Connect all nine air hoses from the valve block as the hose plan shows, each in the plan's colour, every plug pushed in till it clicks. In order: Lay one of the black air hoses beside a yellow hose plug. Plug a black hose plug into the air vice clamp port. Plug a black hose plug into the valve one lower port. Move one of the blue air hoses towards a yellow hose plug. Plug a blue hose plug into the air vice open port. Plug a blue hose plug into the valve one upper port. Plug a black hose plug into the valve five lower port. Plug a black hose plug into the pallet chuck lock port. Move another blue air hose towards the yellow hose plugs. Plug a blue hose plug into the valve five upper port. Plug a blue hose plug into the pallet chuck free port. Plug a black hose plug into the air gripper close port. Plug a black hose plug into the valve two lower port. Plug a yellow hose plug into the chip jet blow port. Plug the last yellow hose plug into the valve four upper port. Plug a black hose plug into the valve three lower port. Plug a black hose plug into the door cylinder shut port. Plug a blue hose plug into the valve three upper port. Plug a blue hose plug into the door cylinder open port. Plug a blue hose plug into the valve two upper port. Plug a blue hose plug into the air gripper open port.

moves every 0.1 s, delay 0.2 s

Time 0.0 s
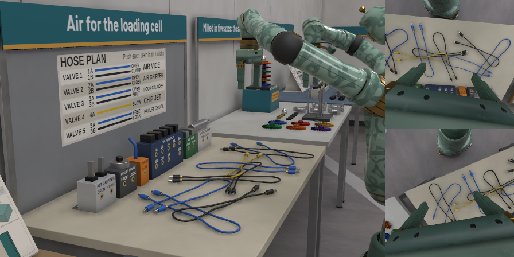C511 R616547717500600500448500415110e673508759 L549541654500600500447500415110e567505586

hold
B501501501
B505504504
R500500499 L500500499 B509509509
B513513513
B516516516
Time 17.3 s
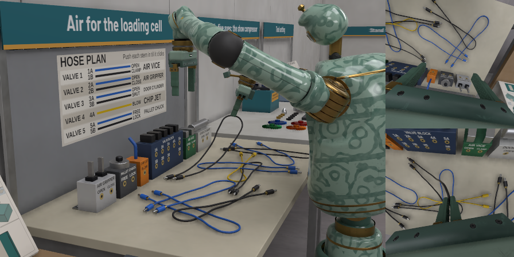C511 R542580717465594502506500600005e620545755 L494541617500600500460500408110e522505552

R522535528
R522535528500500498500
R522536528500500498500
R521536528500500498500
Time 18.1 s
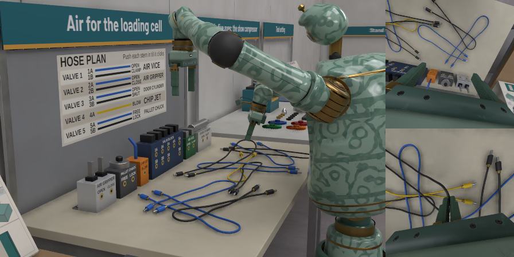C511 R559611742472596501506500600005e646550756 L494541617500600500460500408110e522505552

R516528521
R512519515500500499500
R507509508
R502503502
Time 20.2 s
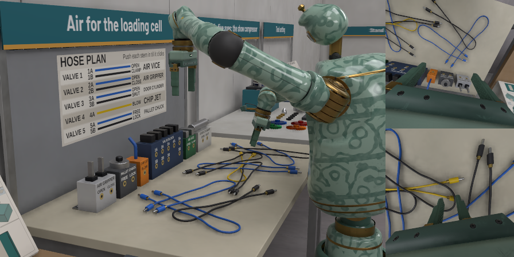C511 R562611748470595499496500600028e650548756 L494541617500600500460500408110e522505552

R461485466499485507500
R459493464499486507500e464510501
R459497464498486506500
R459498464498486506500
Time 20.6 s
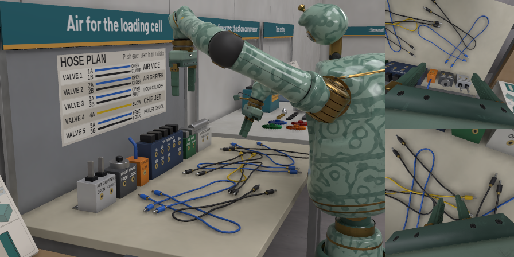C511 R547602735462592490474500597028e638552756 L494541617500600500460500408110e522505552

R459498463497486507500
R460498463497486507500
R460499464497486506500
R460501464497487506500
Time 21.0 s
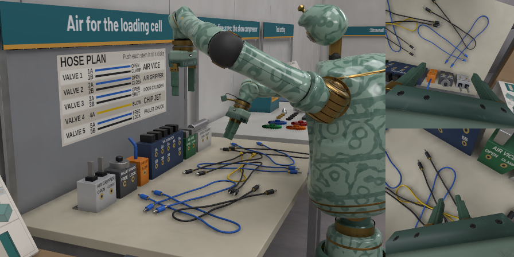C511 R530601719457588478455500589028e621557754 L494541617500600500460500408110e522505552

R462505466497489505500
R467509470497491504500
R476510478498494503500
R485509486499497502500
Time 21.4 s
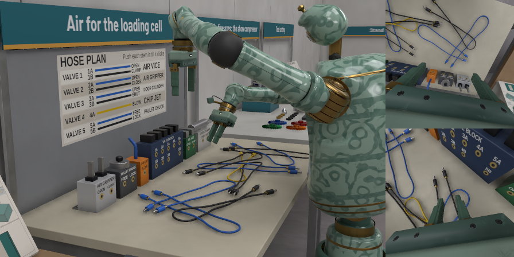C511 R514602704457584466439500579028e605562747 L494541617500600500460500408110e522505552

R493506494
R498502499500500501500
hold
hold
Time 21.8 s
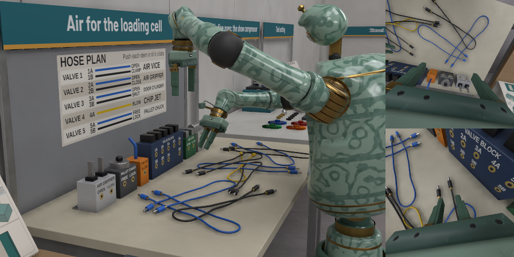C511 R508606699457582463436500576028e601564744 L494541617500600500460500408110e522505552

hold
R495506495500499500500
R489513490
R480523484500498500500
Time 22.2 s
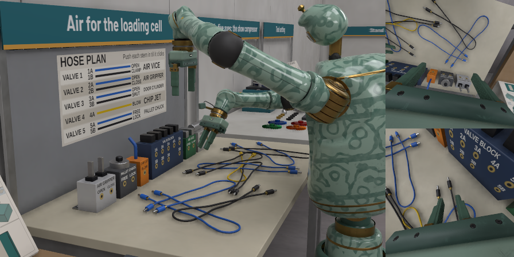C511 R508606699456582463436500576028e600564743 L494541617500600500460500408110e522505552

R475529481500497501500
R475531480
R479528483500498500500
R487523490
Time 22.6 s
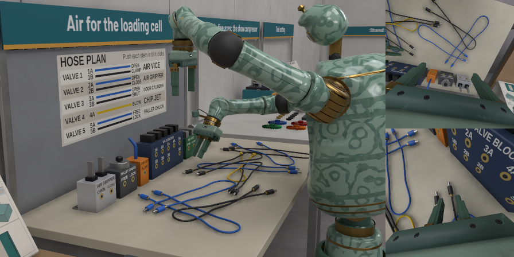C511 R500616692458582461433500574028e591570734 L494541617500600500460500408110e522505552

R495517496
R500512500
R501509500
R500505499
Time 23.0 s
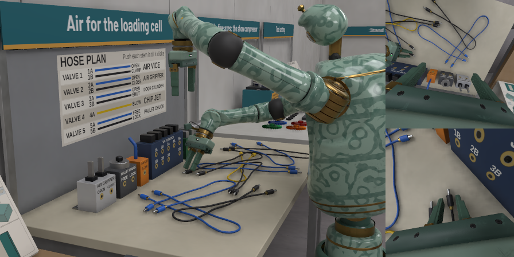C511 R495626688459582461432501573028e588573729 L494541617500600500460500408110e522505552

R500502499
hold
R500502499500500500500
hold
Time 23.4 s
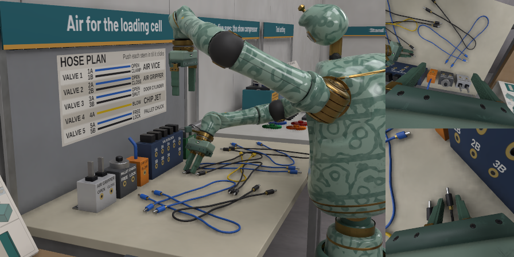C511 R495627688458582461432500573028e588574729 L494541617500600500460500408110e522505552

R500502499500500500491
R500499499
R500496499500500500495
R500495499
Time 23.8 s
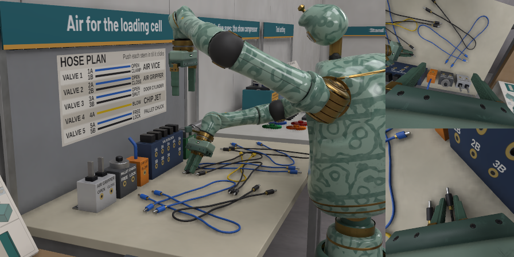C511 R495627688458582461432500573019e588574729 L494541617500600500460500408110e522505552

hold
R500500500
R500502500
R500503499
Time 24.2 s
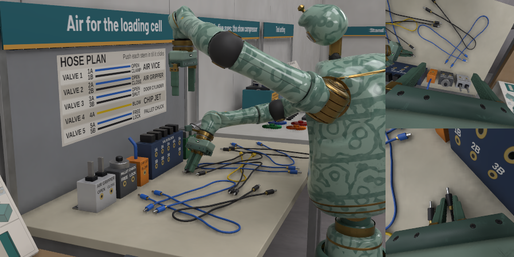C511 R495626688458582461432500573015e588573729 L494541617500600500460500408110e522505552

R501502499
R501501500
hold
R501501500500501500492
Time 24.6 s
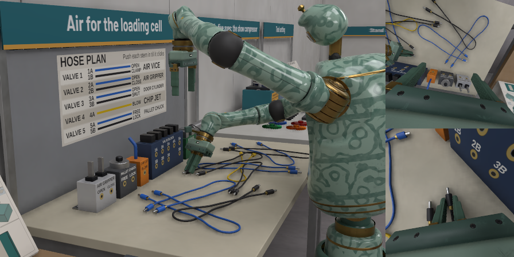C511 R495627688458582461432500573015e588574729 L494541617500600500460500408110e522505552

R501501500500501500492
R501501500500500499492
hold
R501499500
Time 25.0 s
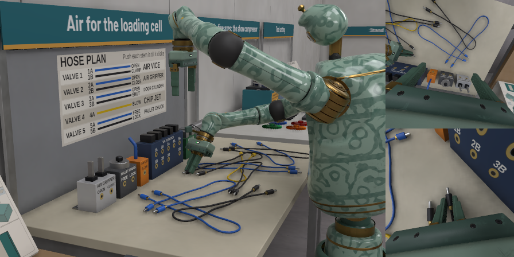C511 R495627688458582461432500574014e588574729 L494541617500600500460500408110e522505552

R503492502500502500500
R505481504500505500500
R508466507500508500500
R511456510500511500500
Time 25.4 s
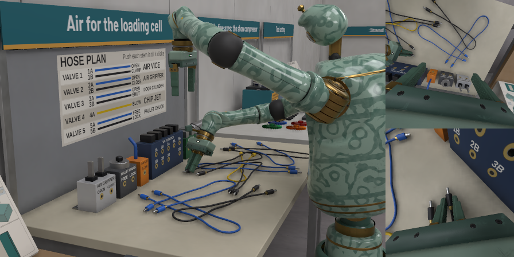C511 R496623689457582463435500576014e589572731 L493541617500600500460500408110e522505552

R513451514500513500500
R515452518500515500500
R517460525500517500500
R519471532500519499500
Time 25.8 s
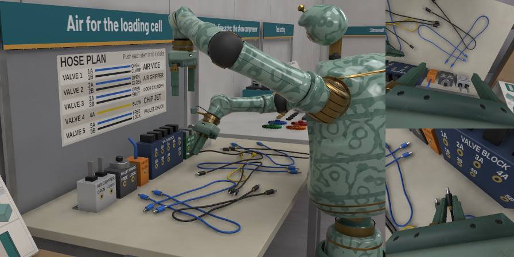C511 R502602696449582473453499588014e595564740 L494541617500600500460500408110e522505552

R519483538500519499500
R519492542500519500500
R519497543500519500500
R519499544500520500500
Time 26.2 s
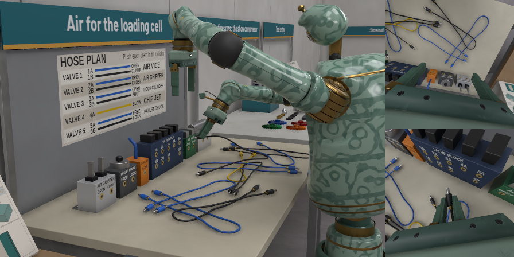C511 R508596710444582486475500597014e605559747 L494541617500600500460500408110e522505552

R519500543500520500500
R518501544500520499500
R516506544500519499500
R512513544501519500500
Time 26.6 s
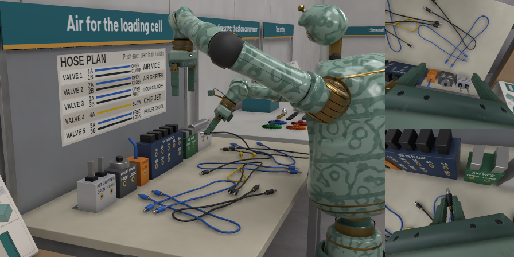C511 R516596731443582504508501600014e615558752 L494541617500600500460500408110e522505552

R504524540501517500500
R497534536501515500500
R492536529500512500500
R491532522500509500500
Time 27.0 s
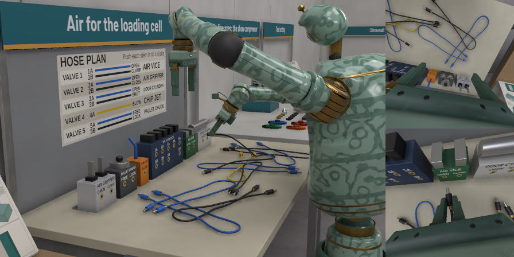C511 R517608748446582518531500595014e619561752 L494541617500600500460500408110e522505552

R493524515501507500500
R495517510501505500500
R497509505
R499503501
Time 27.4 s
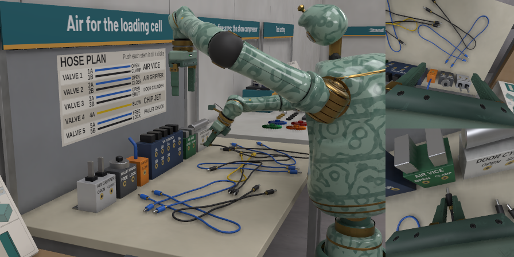C511 R514617754448582523540500592014e615566749 L494541617500600500460500408110e522505552

hold
hold
hold
hold
hold
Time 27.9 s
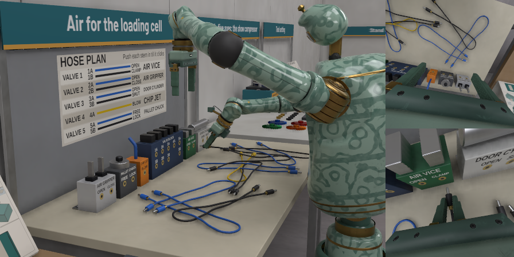C511 R514618754448582523540500592014e615567749 L494541617500600500460500408110e522505552

R501498499
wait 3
R493498499
R486497499499499499500
R487498501
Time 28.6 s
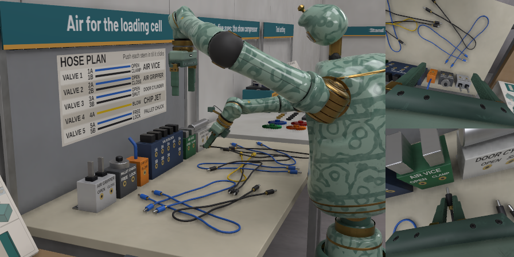C511 R513617754448582523540500592014e614567749 L494541617500600500460500408110e522505552

R491499502500500500500
R494499503
R494498503
R493499503
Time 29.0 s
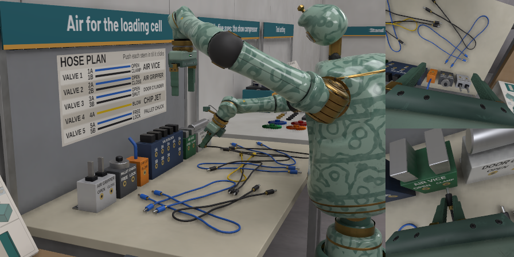C511 R508617754448583522539500592014e609567747 L494541617500600500460500408110e522505552

R492499503
R492499504
R491498504
R490498505
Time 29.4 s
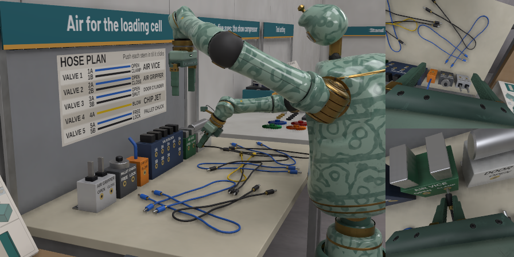C511 R506617755449583522539500592014e606567746 L494541617500600500460500408110e522505552

R491498505501500502500
R490498505
R489498506502500503500
hold
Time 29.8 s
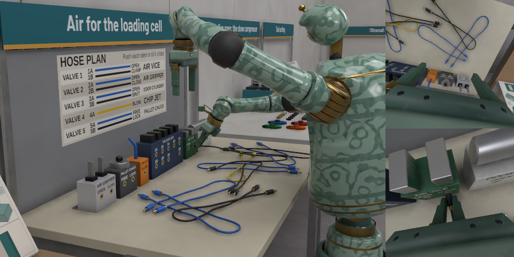C511 R504617756449584521539500592014e604567744 L494540616500600500460500408110e522505552

hold
hold
R496498502
R498498501501500502514
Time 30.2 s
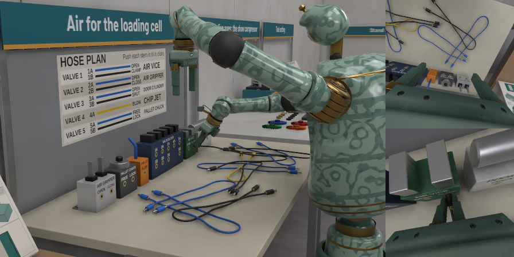C511 R503617756449583521539500592014e603567744 L494540616500600500460500408110e522505552

R499498501501500502500
hold
R501500499
R501498499
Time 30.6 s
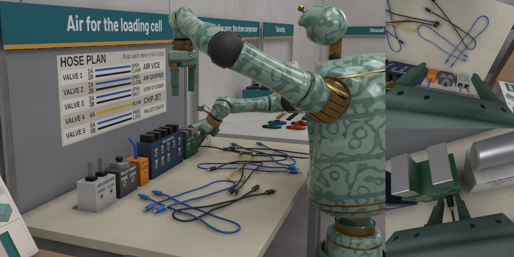C511 R502617757448582522539500592028e604567745 L493541617500600500460500408110e522505552

R502494499
R503488499
R508486495500499500500
R514485489500497500500
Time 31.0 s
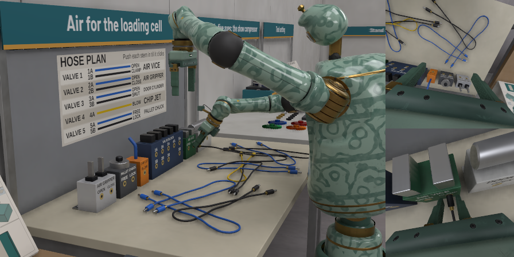C511 R503615756448582522539500592028e605566745 L493541617500600500460500408110e522505552

R522481481500494500500
R528477476500491500500
R528478471500487500500
R525482468500483500500
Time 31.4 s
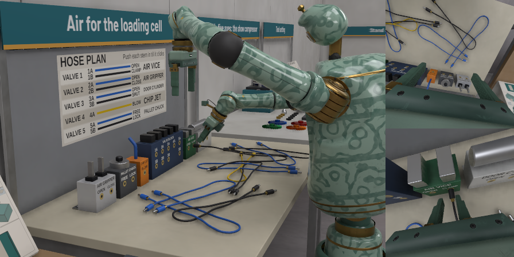C511 R510608751446582520534500594028e614562750 L494541617500600500460500408110e522505552

R519487469499481499500
R515492472499481499500
R511495474500481500500
R509497475500480500500
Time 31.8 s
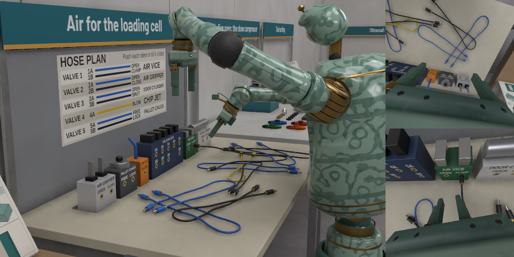C511 R520601739443582506511500599028e622559753 L494541617500600500460500408110e522505552

R507497477499480500500
R507498477499481500500
R507500477499481500500
R508501476500481500500
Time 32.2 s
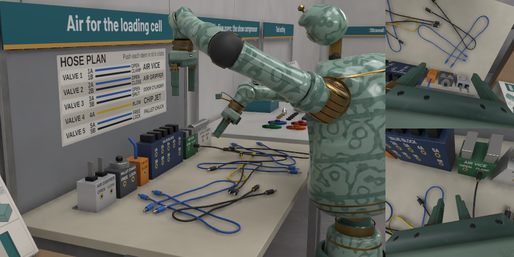C511 R523600729444582490483500598028e625559754 L494541617500600500460500408110e522505552

R508501476500481500500
R509501475499481500500
R511504474499483500500
R513508472500485500500
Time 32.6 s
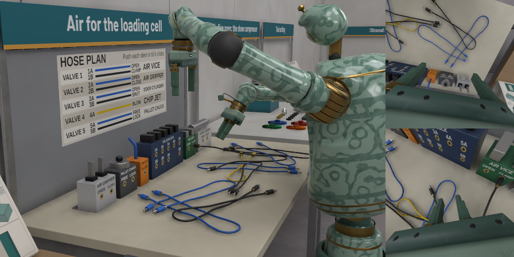C511 R527601718449582473453500588028e625559754 L494541617500600500460500408110e522505552

R513510475500489500500
R512509481500494500500
R508506490
R503502496
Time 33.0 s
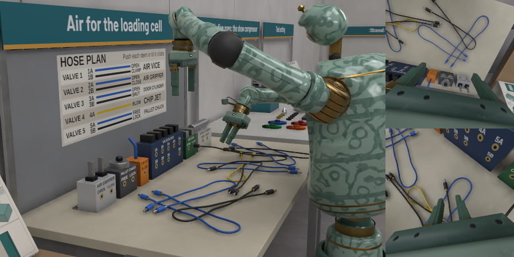C511 R532604708454582466440500580028e626561754 L494541617500600500460500408110e522505552

hold
R500499500
hold
hold
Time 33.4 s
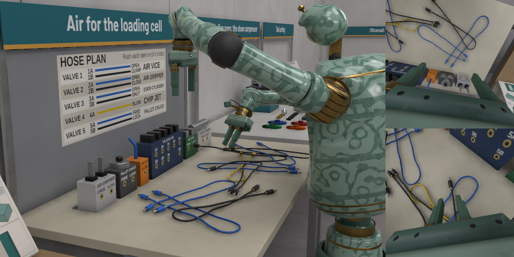C511 R533605707454582465439500580028e626561754 L494541617500600500460500408110e522505552

R493504495
R485511489e482506495
R475518481e471511491
R468522476500501500500
R468525476
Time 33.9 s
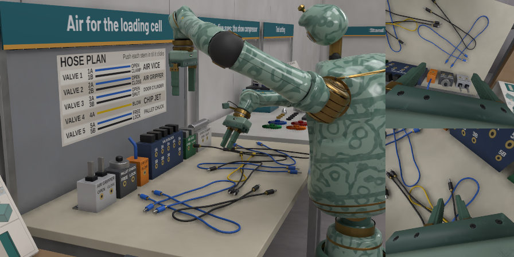C511 R527609702454582465439500580028e619563751 L494541617500600500460500408110e522505552

R472524480
R484520488
R495516495
R500512500
